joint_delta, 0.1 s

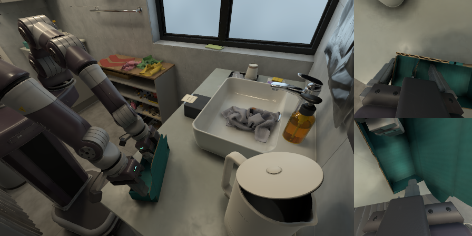R joints -10 61 -9 95 -14 10 -73, 603 -100 61, 40 3 -91, 91 11 40, 0. L joints -18 38 56 44 -33 24 55, 586 71 20, 40 10 -91, 17 -98 -3, 88. Torso joints 702. Base. Camera 816 -295 559, -28 71 -64, 95 31 -7

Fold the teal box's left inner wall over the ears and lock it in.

R500511501493520501482500 L479525487469462560528501 T499 B500500500
